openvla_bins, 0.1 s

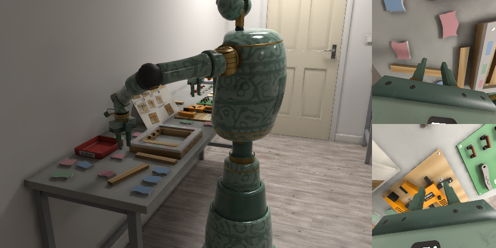R 65 -198 2374, 3 94 34, 69 -27 67, 46. L -272 94 1572, 2 94 33, 71 -24 66, 36. Base. Camera 708, -1 -94 -33

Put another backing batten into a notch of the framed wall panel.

128 128 128 128 128 128 107 128 128 128 128 128 128 84 128 126 129
